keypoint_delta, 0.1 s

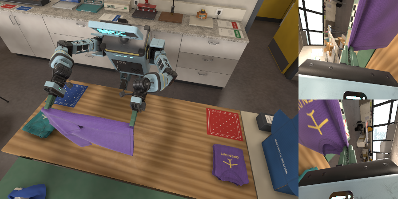R -493 670 535, -20 41 -89, -9 -91 -40, 4. L -58 670 444, -19 41 -89, 8 91 41, 4. Base. Camera 1865, 3 74 67, 100 -4 0

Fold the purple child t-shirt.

R500496491500497497499488495 L500497491500496497499486495 B500500500
